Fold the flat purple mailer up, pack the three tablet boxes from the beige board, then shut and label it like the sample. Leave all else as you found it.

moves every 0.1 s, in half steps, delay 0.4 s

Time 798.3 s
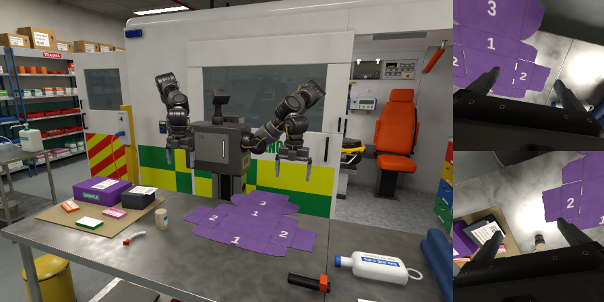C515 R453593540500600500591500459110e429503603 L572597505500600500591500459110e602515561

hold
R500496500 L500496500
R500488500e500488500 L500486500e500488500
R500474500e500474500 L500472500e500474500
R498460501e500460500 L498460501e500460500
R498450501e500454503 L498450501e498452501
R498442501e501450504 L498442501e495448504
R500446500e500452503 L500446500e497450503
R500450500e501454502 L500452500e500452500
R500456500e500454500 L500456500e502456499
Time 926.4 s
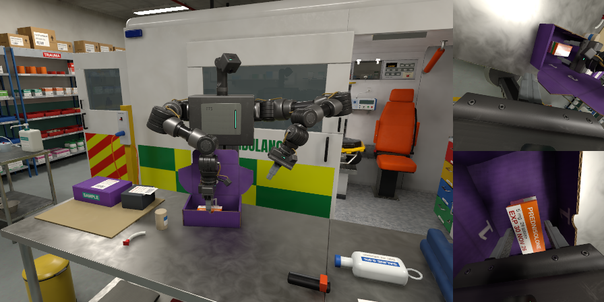C515 R487637514500600500492500400062e436540533 L550603521451587504413451507000e633526554

R419426515513542487500 L445392522502500527500
R396450519514554483465e356484527 L440388521503500529500
R383464519517562480500e343496540 L440390521502500527500
R386466519517566480484 L437392521502500527500
R400468524519568479500 L425414526502500522500
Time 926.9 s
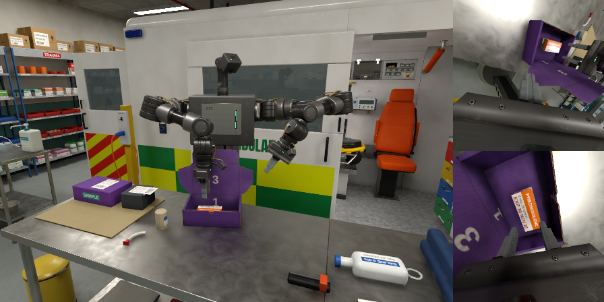C515 R481617515503600502481503402036e428528534 L546593523443582504418443507000e634525556

R419472531519572479500 L411440527503500516500e467478470
R436474532520574478500 L394468529e444472448
R446478532520576478500 L386486525e426472436
R450480531522576476500 L383494525
R455482537520576478500 L391496523
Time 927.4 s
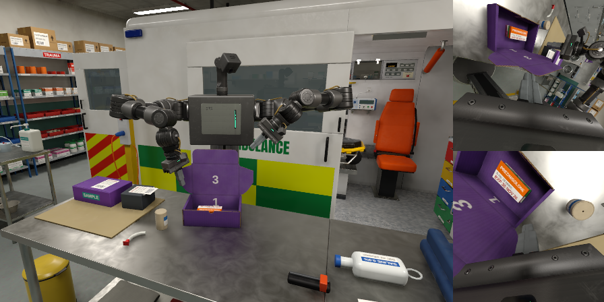C515 R456608520523597509436522426000e392527544 L530569528428569505431428506000e636521559

R467488564519572479500 L429496518
R483492582516564482500 L469498510
R494498568511540488500
R503498531505518493500
hold
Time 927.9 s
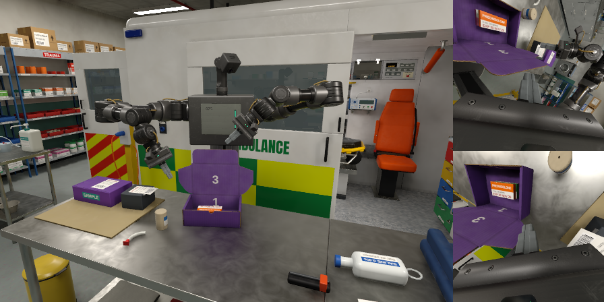C515 R442603530547588501412547488000e361536568 L501565534427568506433426505000e615514542

hold
hold
hold
hold
R500498503 L504498505
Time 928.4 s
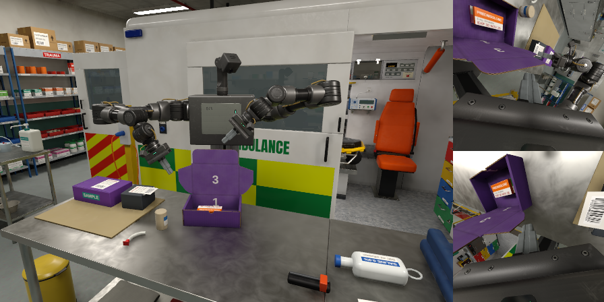C515 R442603539552585496415552507000e355539577 L501565535426567506433426505000e615514542

R498500501
hold
L500500500
hold
hold
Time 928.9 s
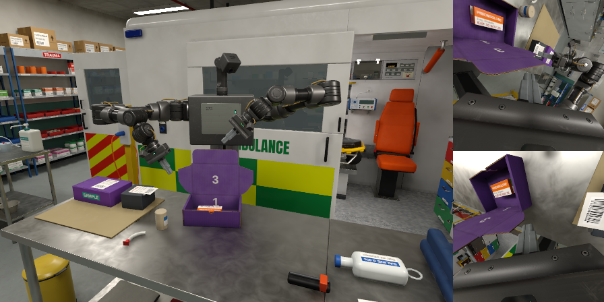C515 R441603539552585496415552507000e355539577 L502565535426567506433426505000e615514542

L485516504
L471534506
L474540506
L486532499
L496518483
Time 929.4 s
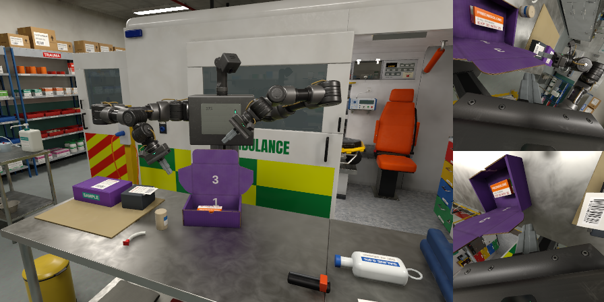C515 R441603539552585496415552507000e355539577 L501566535426567506433426505000e614515542

L499512467e495508494
L500512456e492506494
L499518452e491508492
L500522459
L500526469
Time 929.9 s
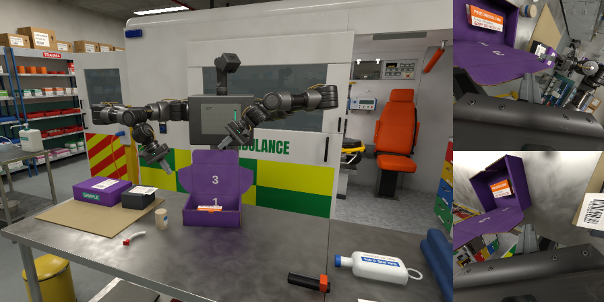C515 R441603539552585496415552507000e355539577 L497572534426567506433426506000e611519538

L500530466
L500538456
L500554453
L501570463
L502578480
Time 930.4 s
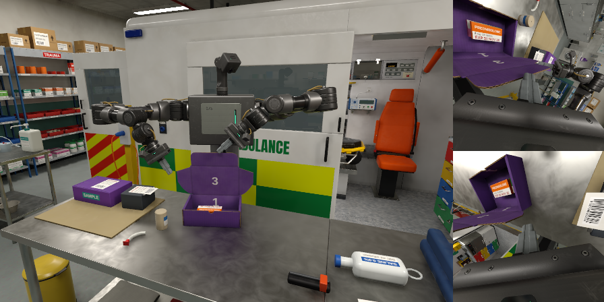C515 R441603539552585496415552507000e355539577 L496574524425566505434425506000e609521537

L502570493
L504560507e495528494
L503542513
L501488502
L500434487
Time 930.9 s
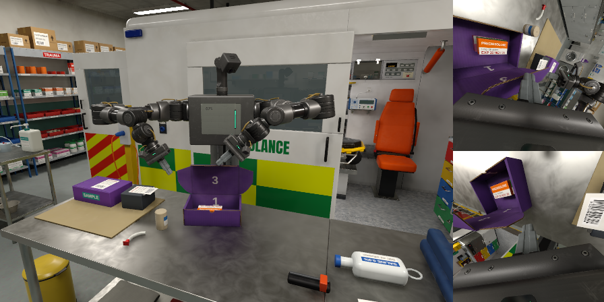C515 R441603539552585496415552507000e355539577 L496586516426567506434425506000e606527534

L505404488
L519414505
L562446516499500496500e552460537
L606476521498500491500e577470555
L634500524500500487500e592482567
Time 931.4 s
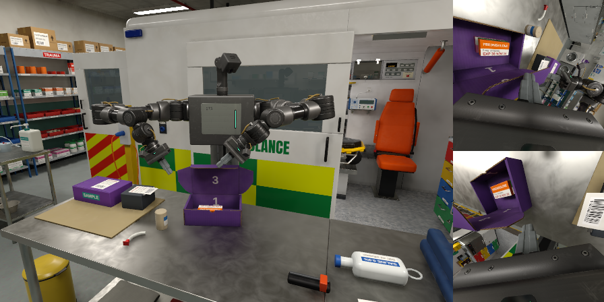C515 R441603539552585496415552507000e355539577 L496581515426567506433426505000e606525534

L637514527500500484500e588492568
L631532532499502483500e579500567
L623548535499502480500
L609568540501502479500
L590582539499500477500
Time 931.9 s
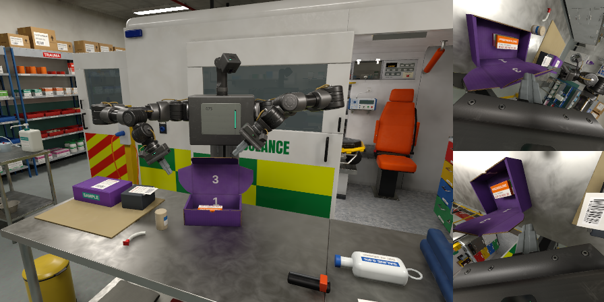C515 R441603539552585496415552507000e354539577 L519575520431572505428431506000e623519547

L555606538499500477500
L521614532499500480500e492532481
L501584520
hold
L498504501499500498500
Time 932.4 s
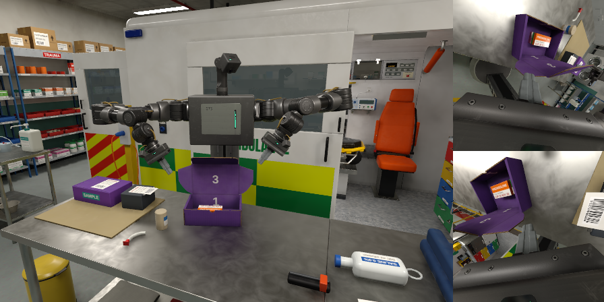C515 R441603539552585496415552507000e355539577 L543592529444583504417444507000e635524558

hold
hold
R522500498500498500500 L481500505500498500500
R539500494500496500500e526492465 L464500509500496500500
R542500491 L459500510500496500500
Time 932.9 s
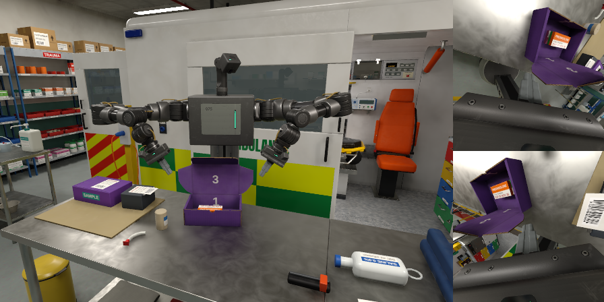C515 R441603539552585496415552507000e355539577 L543603531449586504414449507000e634527555

R529500494500498500500 L473500505
R515500493 L486500496
R507502486 L491502486
R506502479 L492504478
R508504475 L490504475
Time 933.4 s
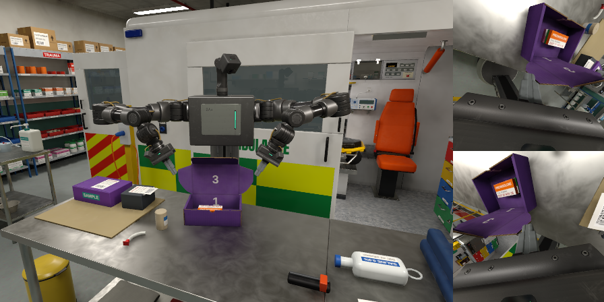C515 R447603538552586497415552505000e358538572 L538603533449586503414449505000e630527552

R508506470 L488506471
R512506467 L486506467
R515506462 L481506464e474494478
R522504458 L474506462e467498473
R532504458 L464504463e464496470
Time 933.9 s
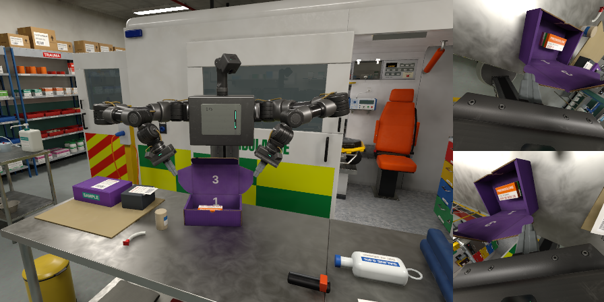C515 R448603533551586497414551505000e361538568 L536603528449586503414449505000e627527549

R542502463 L455502465
R551500471 L447500474
R555498478 L442498483
R557498487 L442498493
R545498494 L456498500
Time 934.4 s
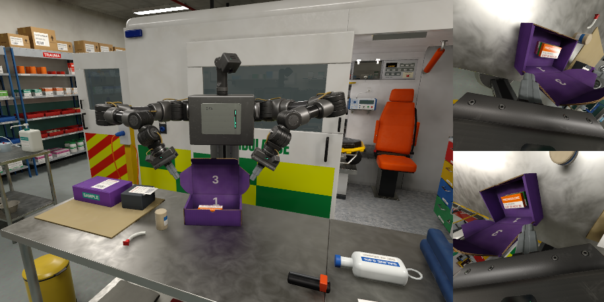C515 R454603524552586497415552505000e367538561 L530603519449586503414449505000e620526543

R495496504500500500500 L505498503
R441494513 L560494507
R412490529 L591490518
R421484545 L583484537e574490558
R461478566 L546480561
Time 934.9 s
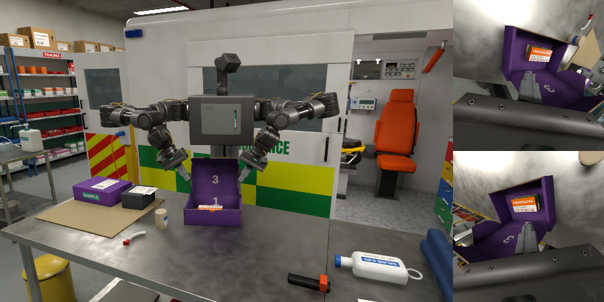C515 R464603521552586497415552505000e375538554 L519603517449586503414449505000e611526537

R499478574e472484531 L507478575
R515486555 L489484556
hold
hold
hold
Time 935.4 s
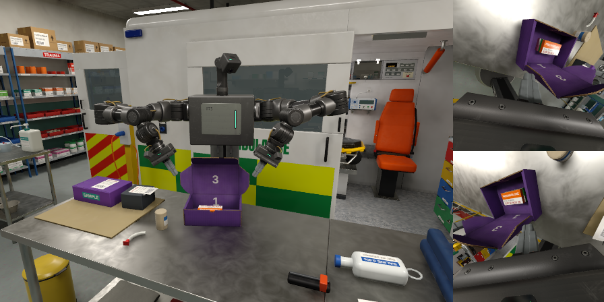C515 R450599533552586497415552505000e362536567 L534599528449586502414449505000e626524548

hold
hold
R503498500 L500500500
hold
hold
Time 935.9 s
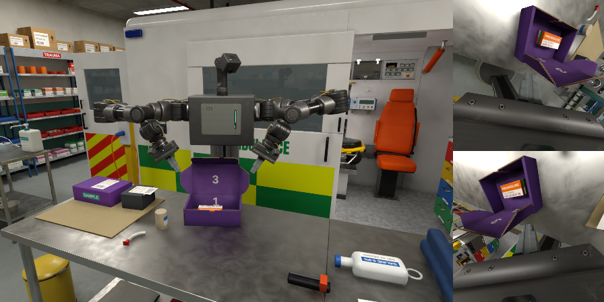C515 R451599535552586497415552505000e362536568 L533599531449586502414449505000e626523548

hold
hold
hold
R527498504 L473498505
R551498505 L447496505
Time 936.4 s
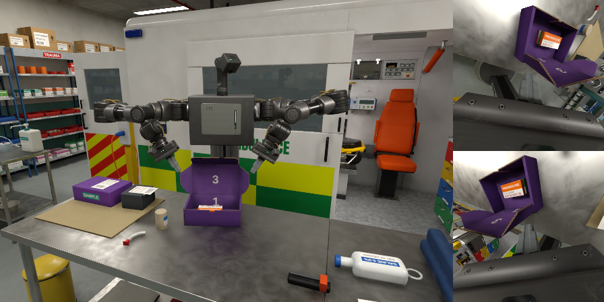C515 R452599535552586497415552505000e362535567 L534599530449586503414449505000e626524548

R561498501 L439496504
R548500499 L450498503
R537498498 L463500502
R530500498 L469500503
R518502487 L481502490
R508506472 L490508475
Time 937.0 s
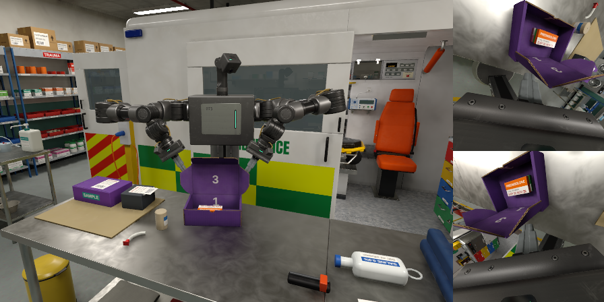C515 R460598536551586497414551505000e368535560 L525598531449586502414449505000e618523542

R506514451 L492516452e485506489
R505524434 L490524435
R504538424 L490536425
R503550422 L489548424
R502560428 L491560430
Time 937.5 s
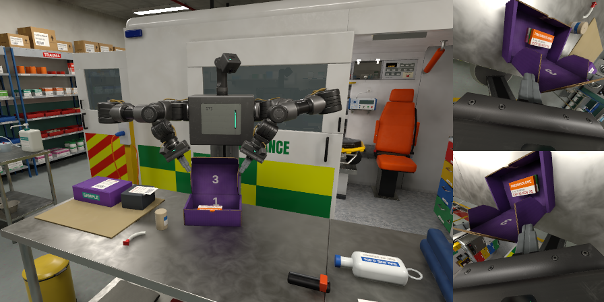C515 R464598533551586497414551505000e372536557 L521598529450586502414449505000e614523539

R503568438 L492566437
R503568451e526532484 L493566451
R503564463 L493562464
R504554476 L494552477
R500544484 L498542486
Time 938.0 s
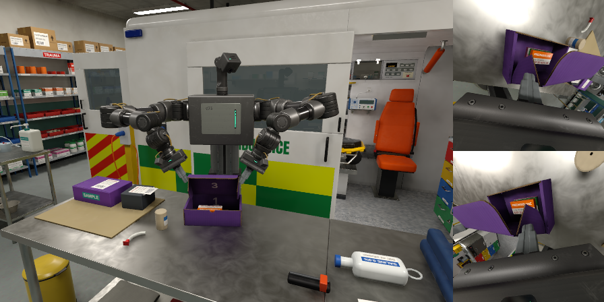C515 R463606517551586498414551505000e376540553 L520606513449586503414449505000e610527536

R481522495 L519522492
R460500499498500501500 L539502504500502500510e533492514
R454454486502500509500 L554484543500500497508e553476529
R469414469507498518500 L549472587499500496511
R503394456510496525500 L542472616498500491500
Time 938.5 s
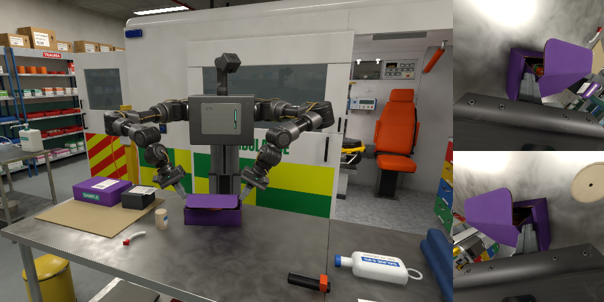C515 R462620508551586498414551505000e381547550 L520620504449586503414449505000e605537533

R537404456513496531500 L532478619497500487526
R571422457513496534500e658398439 L497494615493498480500
R590442459512496537500e691398448 L462512604490496472520e410468455
R604468465508498538500e713412466 L429524590487496472500e346470425
R603484474504500536500e712444482 L412530573485496476500e308478423
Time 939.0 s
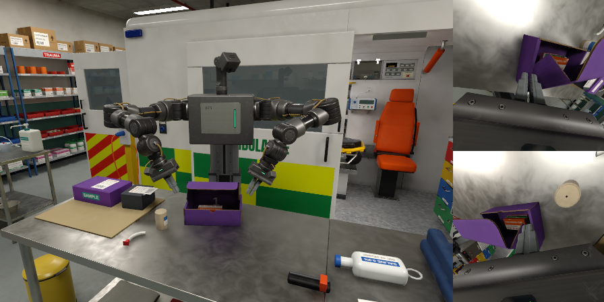C515 R455608503543590501410543506000e384535548 L529617517452588502413452506010e616532539

R569498486501500523500e641476494 L398540549486496486500e307506440
R533500496 L390548527488496495500e323528460
R503500497498500501500 L381552513487496500500e337542477
R494500499 L385548505487496500500
L421532506
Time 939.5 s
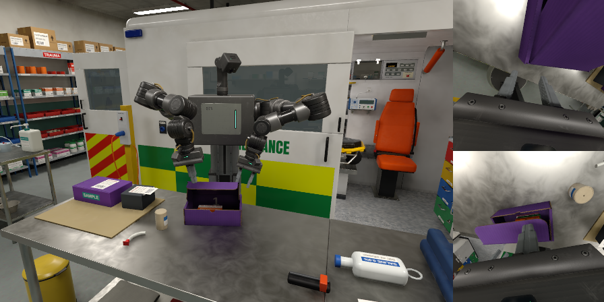C515 R478595494513599510401513506000e435514537 L518620542471595491404472507044e584527526

L469514503
L500500500
hold
hold
hold
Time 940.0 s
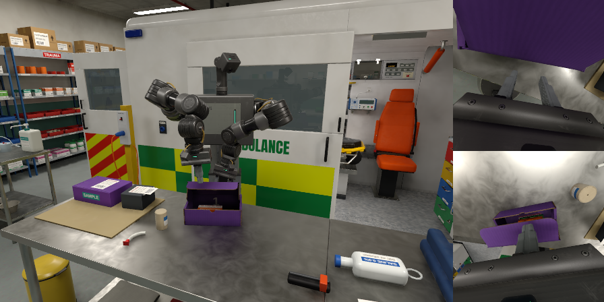C515 R479596494512599510401511506000e436513537 L494630545473595482404474506044e556534524

hold
R494500499 L497500500
R497502500
R497502500 L500500500
hold
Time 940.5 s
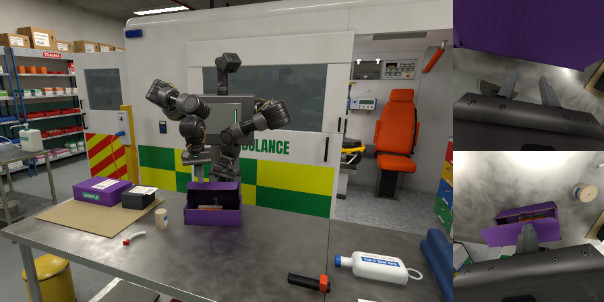C515 R480596494511599510401511506000e436513537 L495630545472594482404473506044e556534524

hold
hold
R511518504 L480512483
R519538505 L465522467
R518558503 L466520466
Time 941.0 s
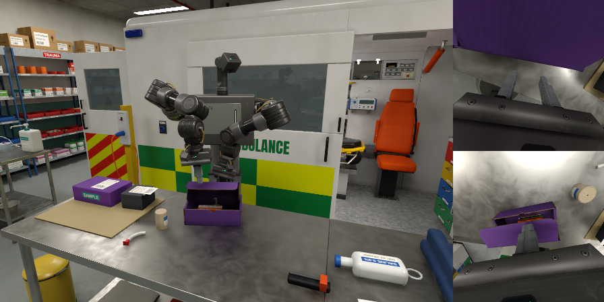C515 R480596494511599509401511506000e435514537 L494630545472594482404473506044e556534524

R506566498 L485508476
R501570507
R503566519
R503552531
R503540534
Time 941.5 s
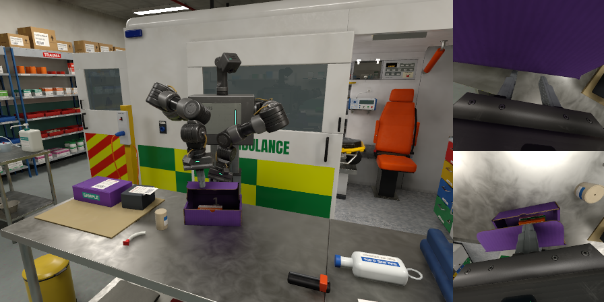C515 R482603494511599510401511506000e437520535 L489633540472595483404473506044e554538524

R501544523
R501556507
R500558497
R500548497 L502496499
R499532498 L509480505
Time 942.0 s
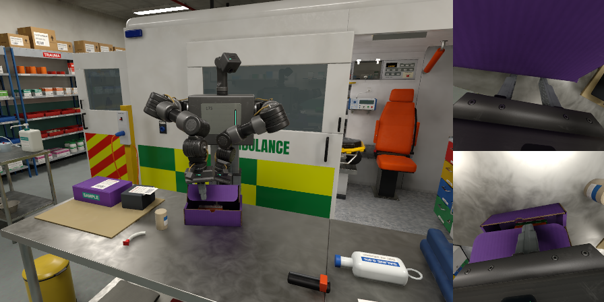C515 R482616499511599509401511506000e433528534 L489633539472595483404473506044e555538523

R500522500 L522456511500500500500
L541422505510502499500
R501508502 L557392484521506501500e605410511
L557380424524506506500e644414520
R501508502501500502500 L547388378516506513500e640438527
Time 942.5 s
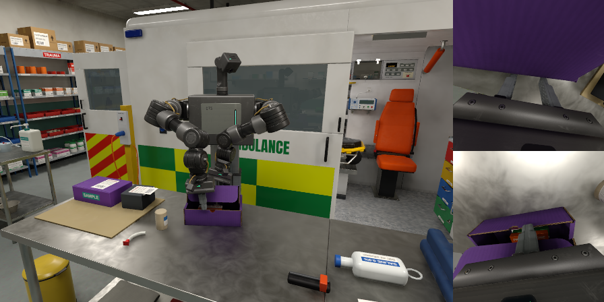C515 R482627499511599510401511506000e434534533 L490631540472595483404473506044e556534523

L528446390509504511500e587484516
L510508437e533516502
L498546470501500502500
L494546474
L498542476
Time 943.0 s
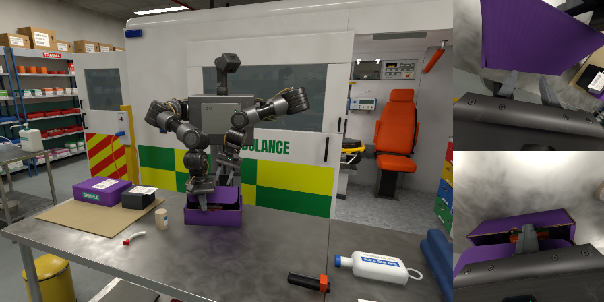C515 R482627499511599510401510506000e434535533 L502607525467594495406467506044e583519527

R501506502 L500540482
R500496500 L501534486
R499482493 L501526492
R498460476 L499520493
R494438458 L499526496
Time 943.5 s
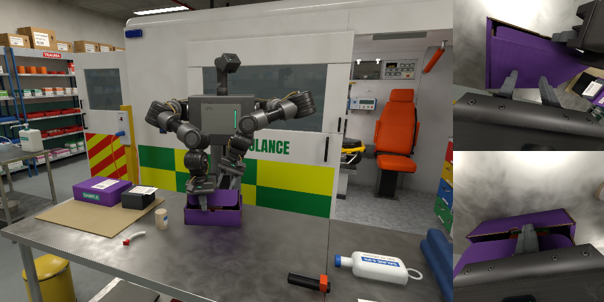C515 R482628499511599509401510506000e435535533 L502615518466594497406466506044e582527526

R475426461499500496500 L500532497
R460426474499500493500 L500538497
R463448489 L499534498
L497524500
L498512501
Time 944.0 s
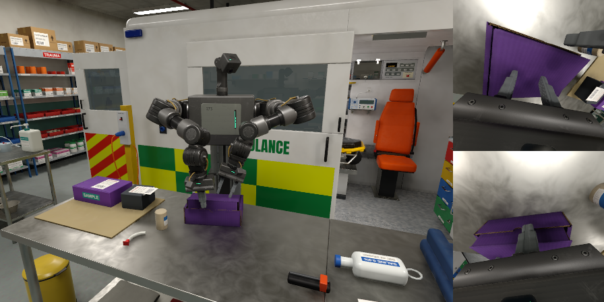C515 R482619494511599510401511506000e437529534 L502621516466594496406466506044e582531525

hold
R502502499
hold
hold
hold
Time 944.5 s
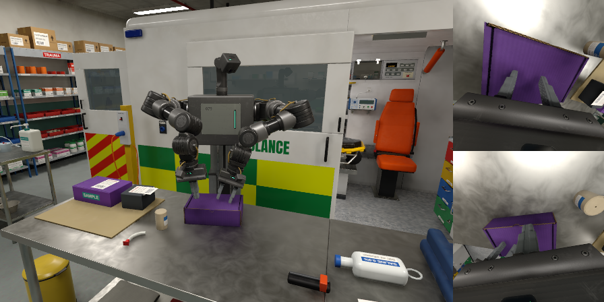C515 R476611492514599509401514506000e432525535 L502625515466594496406466506044e581534525

R502500499
R504500499
R506500498
hold
hold
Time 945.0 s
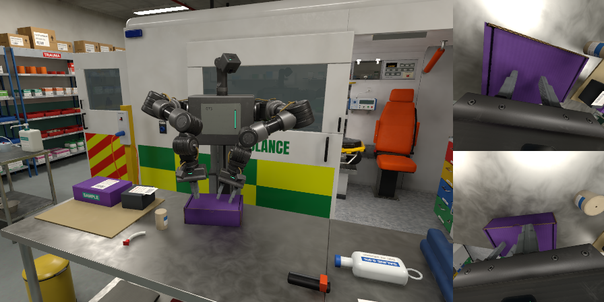C515 R476611492514599509401514506000e432525535 L502625515466594496406466506044e581534525

hold
R462484526501504507514 L504474502
R423470554499506514531 L509442505498500501486e522456508
R393466578498508520500 L529430513488494510500e562456518
R385476590499508524540e404452528 L550448526477488519470e604482531
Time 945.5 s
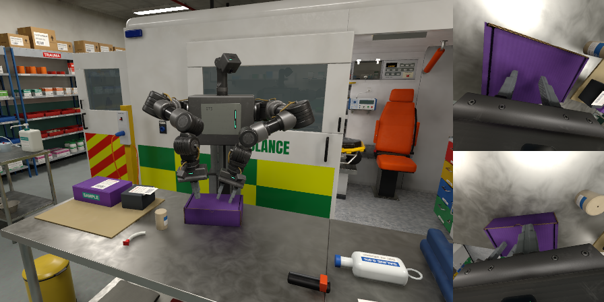C515 R477611492514599509401514506000e433525535 L502625515466594496406466506044e581534525

R385486596499508527529e420444535 L572470534472484526500e634512542
R391488594499508527532e427446537 L582478533470484530484e641532554
R389490592499508527500e430456538 L585484533470484530500e642548567
R385490590501508526521e442452540 L575486531472484526500
R382490593501508526500e451452541 L546490521480490517500
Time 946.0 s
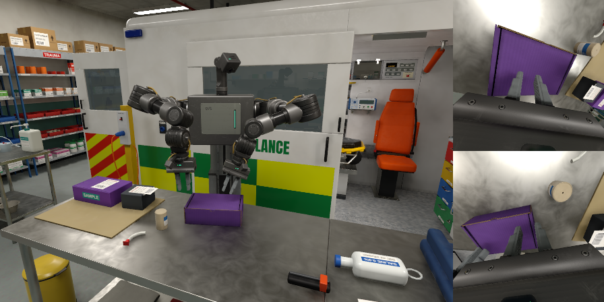C515 R456606506501600508401500511040e411514540 L508614518459590486409459505014e598529530

R379488595501510526521 L519494510
R383488594499510527500
R389490585501508526500e458474537
R427492556501504517500e479476525
R469494526
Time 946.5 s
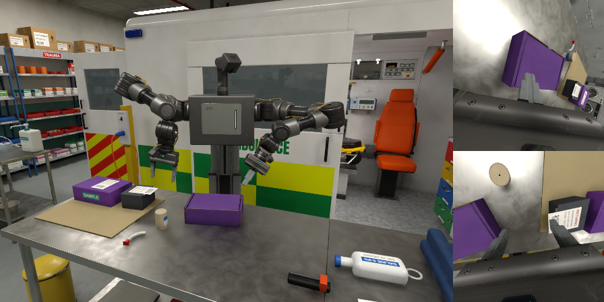C515 R430603529480598507404479518089e396503550 L525611525445575462418443506000e623538544

hold
hold
hold
hold
hold
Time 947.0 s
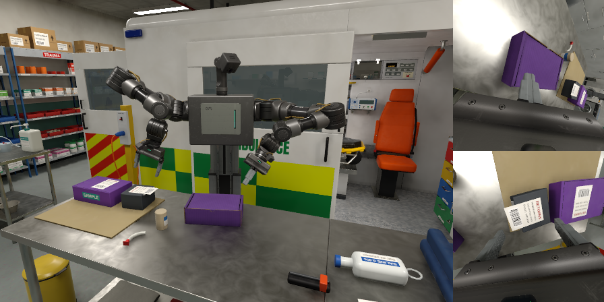C515 R412601543468594508408467522100e390499555 L525611525445575462418443506000e623538544

R497500503
hold
hold
hold
R500534500
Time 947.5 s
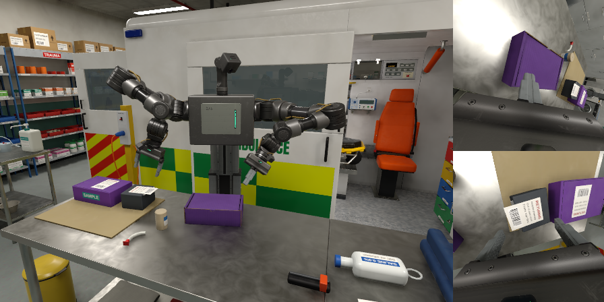C515 R412601543467594508408466522100e390499555 L525611525445575462418443506000e623538544

R500566500
R500588500
R499588498
R496578501
R493564504e506548482
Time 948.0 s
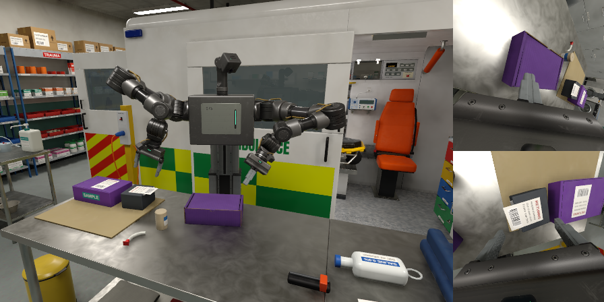C515 R412603543467594508408466522100e390500555 L525611525445575462418443506000e623538544

R484544506
R480526507498500501490
R483506504 L500500500
R493494501500500500479
R502488499
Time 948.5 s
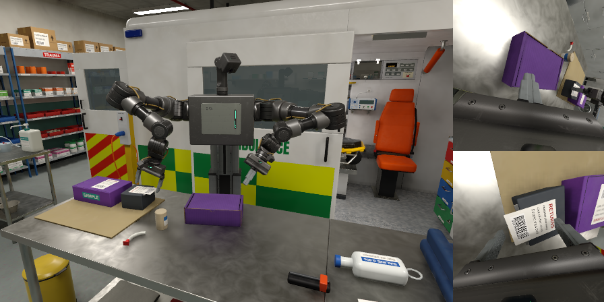C515 R411624543467594508409466522100e391517547 L525611525445575463418443506000e623538544

R498486501501500502480
R500488500
R503488500500500500479
R506492498
R509496498500500500474
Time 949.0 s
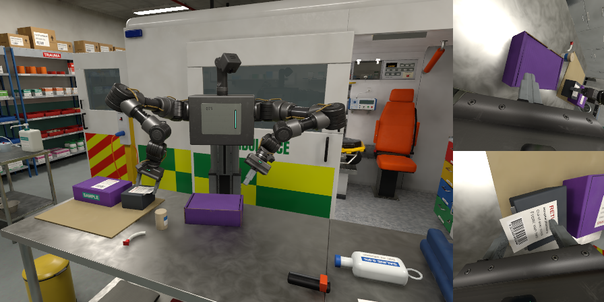C515 R409624543467594508409466522079e389517548 L525611525445575462418443506000e623538544

hold
R504502499500500500478
R504504499
R504504499500500500489
R507504499
